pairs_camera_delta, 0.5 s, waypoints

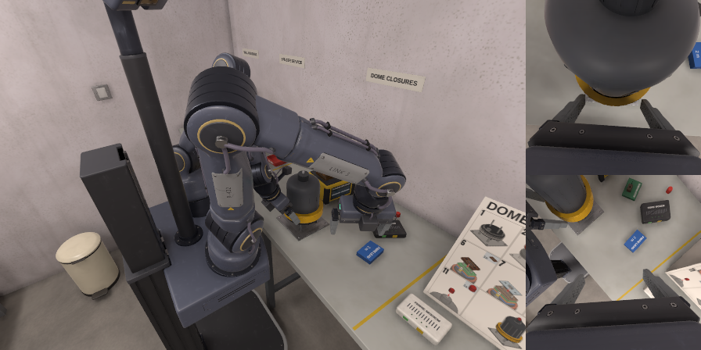R 238 138 647, 9 63 77, 99 0 -11, 106. L 85 131 904, 46 59 66, 51 44 -74, 101. Base. Camera 1548, -7 -84 -54

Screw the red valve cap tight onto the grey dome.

R: position x=+0 y=+0 z=-1 | L: position x=+30 y=+15 z=-26 rotation rx=-2.1 ry=-30.9 rz=-20.1 grip=+6 | base forward=+0 left=+0 turn_left=+0.0
